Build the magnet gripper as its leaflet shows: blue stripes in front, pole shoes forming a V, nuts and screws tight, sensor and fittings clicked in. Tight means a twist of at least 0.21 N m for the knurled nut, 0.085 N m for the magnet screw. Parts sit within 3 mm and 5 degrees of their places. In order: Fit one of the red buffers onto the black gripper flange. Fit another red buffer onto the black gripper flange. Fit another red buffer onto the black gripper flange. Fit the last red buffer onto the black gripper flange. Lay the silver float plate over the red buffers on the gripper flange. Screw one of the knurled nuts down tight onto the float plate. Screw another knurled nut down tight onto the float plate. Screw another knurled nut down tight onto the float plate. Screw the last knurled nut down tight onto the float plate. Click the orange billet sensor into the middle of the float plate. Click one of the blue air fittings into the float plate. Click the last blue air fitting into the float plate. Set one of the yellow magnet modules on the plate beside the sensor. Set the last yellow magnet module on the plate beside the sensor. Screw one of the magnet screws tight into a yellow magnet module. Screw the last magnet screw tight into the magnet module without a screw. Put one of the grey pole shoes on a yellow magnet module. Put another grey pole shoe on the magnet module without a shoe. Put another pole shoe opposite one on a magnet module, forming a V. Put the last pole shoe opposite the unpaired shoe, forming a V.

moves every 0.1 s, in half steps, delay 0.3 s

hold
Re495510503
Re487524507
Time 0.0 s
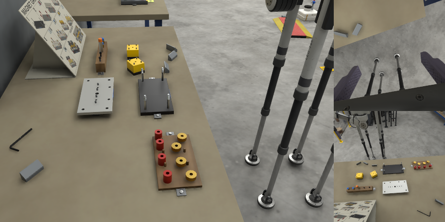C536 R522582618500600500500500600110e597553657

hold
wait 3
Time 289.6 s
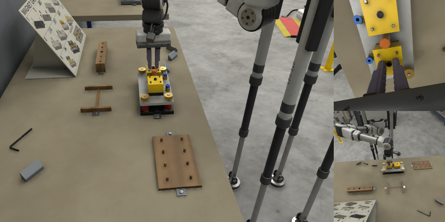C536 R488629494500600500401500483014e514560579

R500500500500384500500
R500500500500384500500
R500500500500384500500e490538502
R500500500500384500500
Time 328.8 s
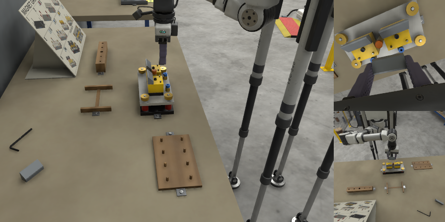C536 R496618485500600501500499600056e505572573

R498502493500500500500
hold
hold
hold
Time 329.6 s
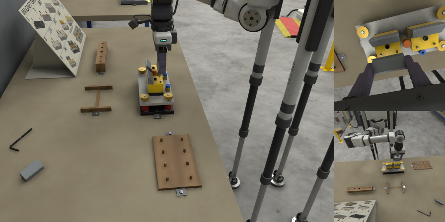C536 R495619474500600500489500599056e500573563

R500522500
R500518500
hold
R500504500
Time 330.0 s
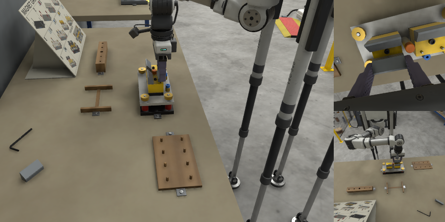C536 R495627474500600500489500599056e499576564

hold
hold
R500506500500500500510
R500506500500500500507
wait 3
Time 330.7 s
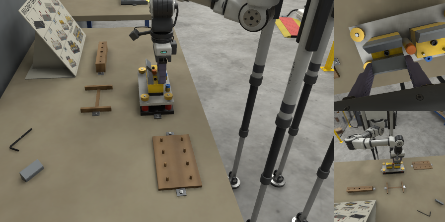C536 R495628474500600500489500599056e499577564

hold
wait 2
R500472500
R500444500
R500432500
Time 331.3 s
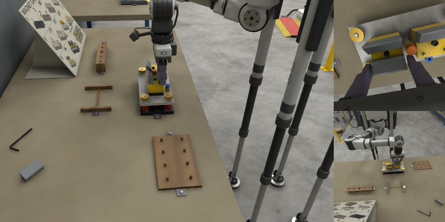C536 R495629474500600500489500599063e499577564

R500442500
R500464500
R500486500
hold
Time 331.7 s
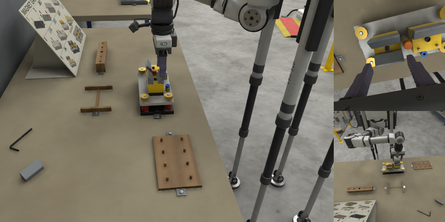C536 R495622474500600500489500599063e500573563

hold
R500500500
B500504500
B501509500
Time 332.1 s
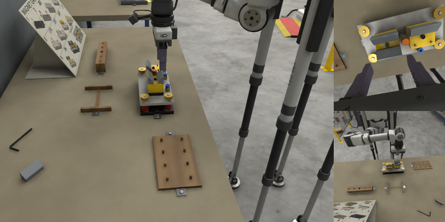C536 R495616474500600500489500599063e500571563

B503515500
B504520500
B505524499
B506528499
B507532499
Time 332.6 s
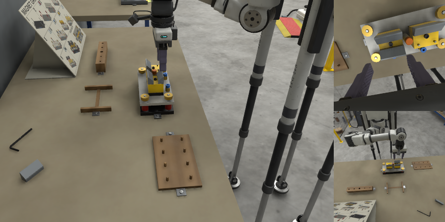C536 R495616471500600500489500599063e500571560

B507536500
B508539499
B508542499
B509544499
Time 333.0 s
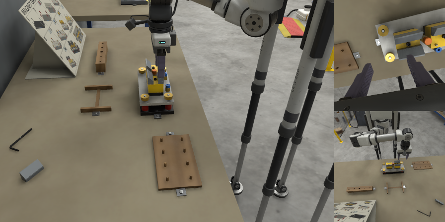C536 R494616461500600500490500599063e499571549

B509546500
B509546500
B509547499
B510547499
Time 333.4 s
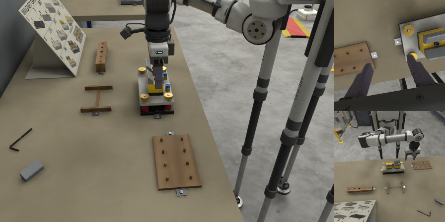C536 R492616444500600500490500599063e497571533

B510546499
B509545499
B508543499
B508541499
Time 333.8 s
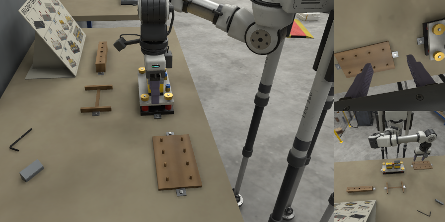C536 R491616425500600500490500599063e496571514

B508538500
B507535500
B506531500
B505527499
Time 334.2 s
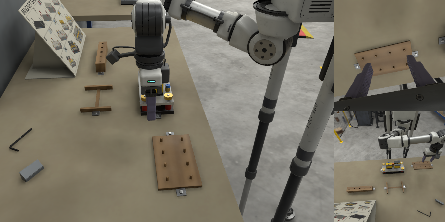C536 R489616408500600500490500600063e494571496

B505522499
B504518499
B503513500
B501508500
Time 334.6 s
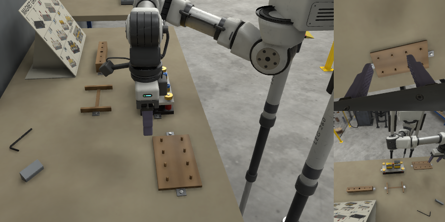C536 R487616395500600500490500600063e493571483

hold
hold
hold
hold
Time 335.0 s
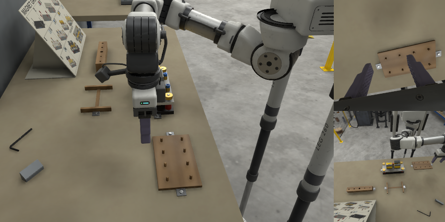C536 R487616389500600500490500600063e492571478

hold
R479500501500502500505
R453500501500504500500
R418500500500512500500
R393500501500520500500
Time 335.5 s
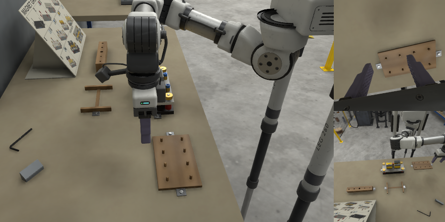C536 R487616389500600500490500600063e492571478

R374502503500528500500
R365504502499530502500
R361508501499532502500
R362510502500532503500
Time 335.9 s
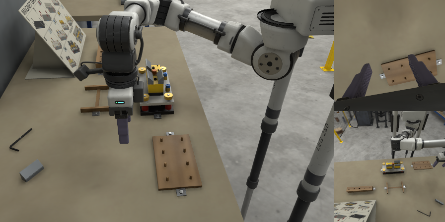C536 R472616390500600500498500600068e491572476

R369518502502532501500
R377524503502528501500
R391530502499526502500
R405536500500524503500
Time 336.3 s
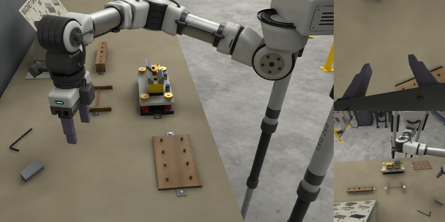C536 R446617390501600500520500598068e488573468

R420542500500522503500
R433548500500518503500
R449556500499516502500
R462558500500512503500
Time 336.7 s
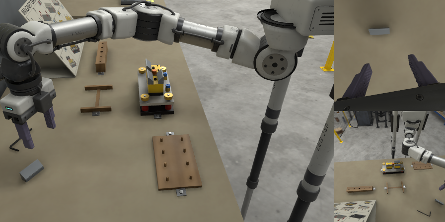C536 R423623391501600500537499593068e484576456

R477554500500508503500
R488542498
R497524500500502500500
hold
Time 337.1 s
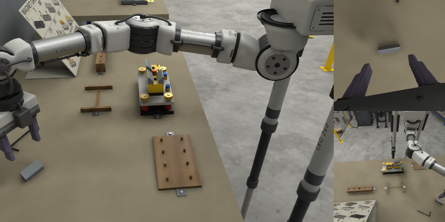C536 R413633391501600501548499588068e482581447

hold
R500500500
hold
hold
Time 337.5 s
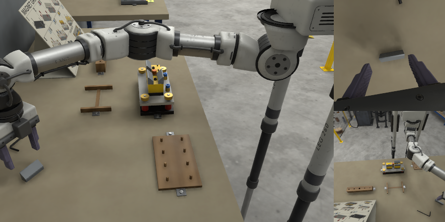C536 R411639391501600501549499587068e482584446

R504516501500502500500
R509532502500506500500
R507546503
R506548502
R503546500
R500538500
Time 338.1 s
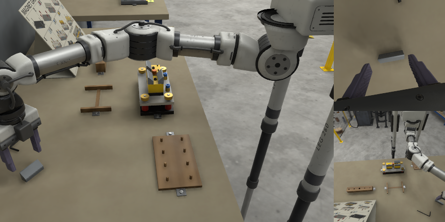C536 R412642391500600501551499586068e482585447

R499522502
hold
R500500500
hold
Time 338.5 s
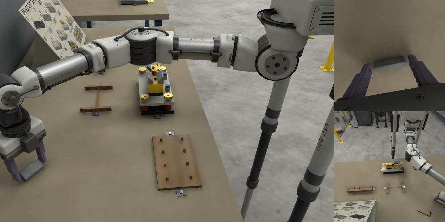C536 R413651392501600501552499586068e482590448

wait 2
R500500500500502500460
R500500500500502500460
R500500500500500500460
R500500500500500500460
